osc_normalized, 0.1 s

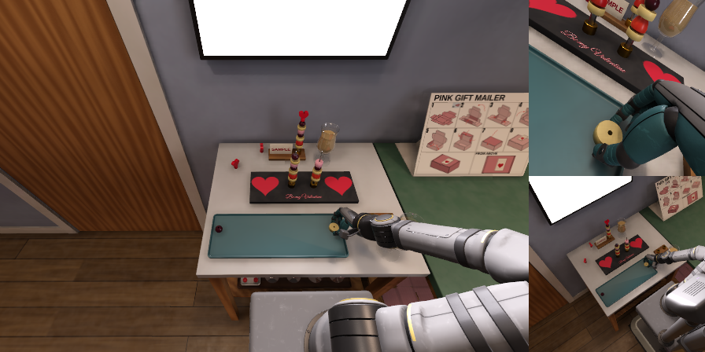R 381 -70 17, 0 29 -96, 100 -3 -1, 16, tips 13 19 105, 13 59 106, 6 36 62. Base. Head -1 50. Camera 17 157 697, 65 -1 -76, -1 -100 0

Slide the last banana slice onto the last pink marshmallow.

[0.000, 0.000, 0.000, 0.000, 0.000, 0.000, 1.00, 0.000, 0.000, 0.000, 0.000, 0.000, 0.000, 0.000, 0.000, 0.000, 0.000, 0.000, 0.000, 0.000, 0.000]
